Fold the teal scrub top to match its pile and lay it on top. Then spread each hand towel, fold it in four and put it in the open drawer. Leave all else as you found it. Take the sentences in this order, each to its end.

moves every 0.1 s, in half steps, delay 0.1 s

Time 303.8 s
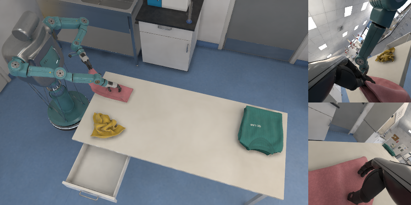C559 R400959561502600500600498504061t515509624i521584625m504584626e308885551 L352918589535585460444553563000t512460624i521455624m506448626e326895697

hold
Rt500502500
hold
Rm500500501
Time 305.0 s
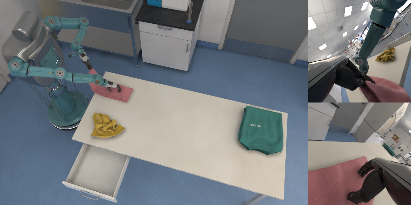C559 R400959561502600500600498504060t515509624i521584625m504584626e308885551 L352918589535585460444553563000t512460624i521455624m506448626e326895697

hold
Rm500500499
hold
hold
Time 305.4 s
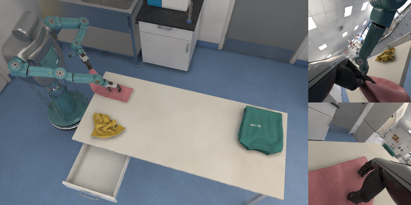C559 R400959561502600500600498504060t515509624i521584625m504584625e308885551 L352918589535585460444553563000t512460624i521455624m506448626e326895697

hold
hold
L498502500
Rm500500501 L485510506497500497500
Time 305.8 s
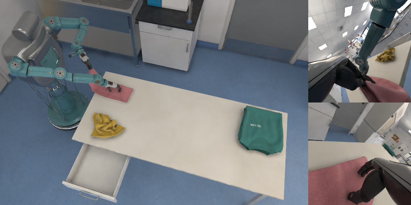C559 R400959561502600500600498504060t515509624i521584625m504584625e308885551 L352918589535585460444553563000t512460624i521455624m506448626e326895697

L470520511492500494500
L464526514490500492500
L464528512492500492500
L466532512492500494500
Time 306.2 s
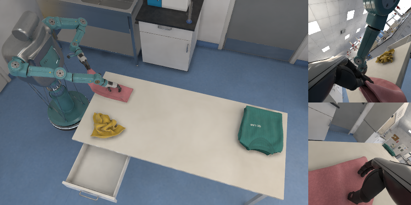C559 R400959561502600500600498504060t515510624i521584625m504585625e308885551 L346922592539581456446559560000t512460624i521455624m506448626e320899701

L468534512490500494500
L470536513490500492500
L472538511492500492500
Rt500500501 L472542511492500492500e461518511
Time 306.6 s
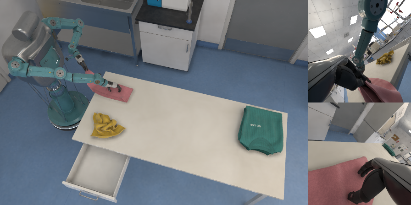C559 R400959561502600500600498504060t515510624i521584625m504584625e308885551 L340929594543576451450565557000t512460624i521455624m506448626e311904704

L470544511490502492500
L470546513490502492500
L472550511492502494500
Rt500501499i500498500m500499499 L474552510492502494500
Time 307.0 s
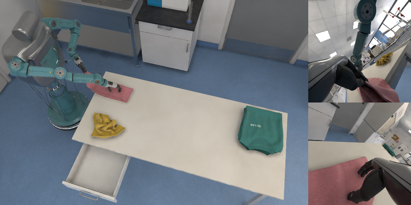C559 R400959561502600500600498504060t515510625i521584625m504584625e309884551 L334938596547570446454572552000t512460624i521455624m506448626e302907707

Rt500505499i500495500m500497499 L478554509492502492500
Rt501510499i500492500m500496500 L483556508490502492500
Ri500493500m500495500 L489556507490504492500
Rt500505500i500495500m500495500 L495558505492504494500
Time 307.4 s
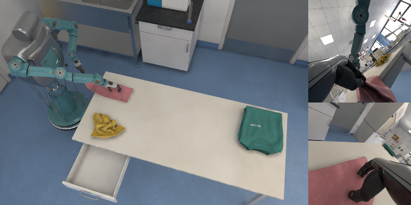C559 R400959561502600500600498504048t516516624i521578625m504581625e308884551 L329951598550562440460578548000t511460624i521455624m506449626e295912706

Ri500496500m500495500 L499560504492504494500
L502562501492504494500
L504562501493504496500
Rm500498500 L507560503493502496500
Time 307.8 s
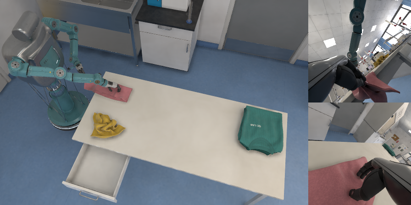C559 R400959561502600500600498504044t515517624i521575625m504576625e308884551 L329964598551557435465582544000t511460624i521456624m506449626e295916700

Rt500501500 L507558503495502495500
L508552500495504497500
L514546497497504497500
Rm500499500 L519544496498502499500
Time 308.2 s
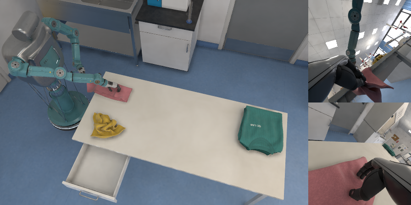C559 R400959561502600500600498504043t516517624i521574625m504575625e308884551 L331975598551552432469585542000t511460624i521456624m506449626e297921693

L523542495498502499500
L528538496
L529532493500502498500
L518520496500502500500
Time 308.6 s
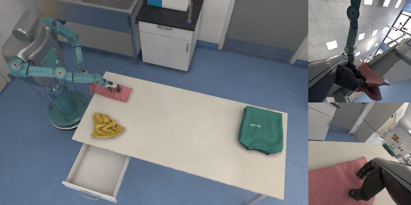C559 R400959561502600500600498504043t516517624i521574625m504575625e308884551 L337982597551551430470586541000t511460624i521456624m506449626e299924684

L508506498500502500500
hold
hold
hold
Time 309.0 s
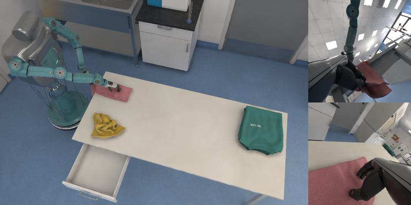C559 R400959561502600500600498504043t516517624i521574625m504575625e308884551 L338983597550550430471586541000t511460624i521456624m506449626e300924683

hold
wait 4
Lt507471486i498515492m499510494
Lt505491496i500494502m498495499
Lt504516500i501474503m498478500
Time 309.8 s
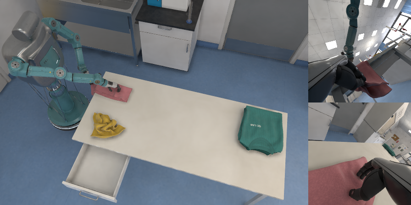C559 R400959561502600500600498504043t516517624i521574625m504575625e308884551 L338983597550551430470586541000t511460624i521456624m506448626e300924683

Lt504526501i500467502m498474500
Lt506530501i500469499m499478500
Lt501516500i500484498m500490499
Lt500505500i500495500
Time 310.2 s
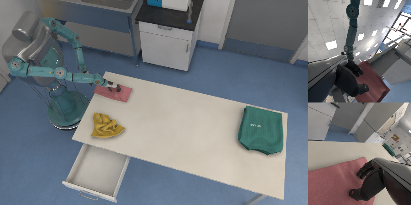C559 R400959561502600500600498504043t516517624i521574625m504575625e308884551 L338983597550551430471586541042t515481625i521425626m504423626e300924683

Lt499499500
Li500501500
hold
hold
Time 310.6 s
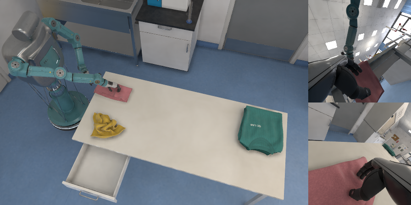C559 R400959561502600500600498504043t516517624i521574625m504575625e308884551 L338983597550551430471586541051t515486624i521421625m504420625e300924683

hold
L499502502
L495502505
L492504508502500501500
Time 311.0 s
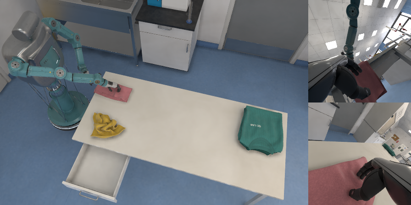C559 R400959561502600500600498504043t516517624i521574625m504575625e308884551 L337983597550551430471586541050t515486624i521421625m504420625e299924683

L489504513
L487504515502500501500
L486504518502500501500
L484500518505500503500
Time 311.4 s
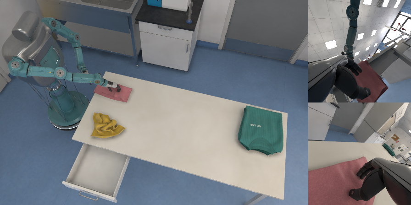C559 R400959561502600500600498504043t516517624i521574625m504575625e308884551 L335984600550552430470585542050t515486624i521421625m504420625e299923685

L482490519505500505500
L480480521508500506500
L480470521508500506500
L480462519507500504500
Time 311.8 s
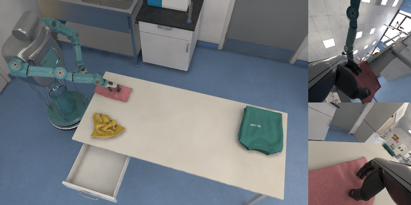C559 R400959561502600500600498504043t516517624i521574625m504575625e308884551 L332983604548557433467582546050t515486624i521421625m504420625e297921692

L481460515507500504500
L486460509507500504500
L489460505507500504500
L490460502506500507500
